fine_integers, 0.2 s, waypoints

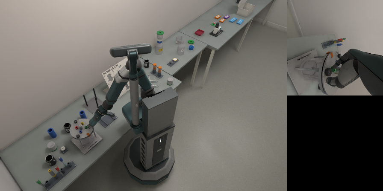R 126 456 217, 47 26 -84, -48 87 0, 19, tips 15 23 124, 16 70 125, 6 43 74. Base. Camera -773 521 1502, 56 -33 -76, -50 -87 0
12578,45562,21724,-6473,25038,1895,1871,1533,2321,12432,1561,7047,12539,607,4335,7414,0,0,0

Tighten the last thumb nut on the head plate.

12573,45546,20548,-6800,24521,2145,1872,1555,2303,12444,1518,7005,12530,670,4347,7389,0,0,1
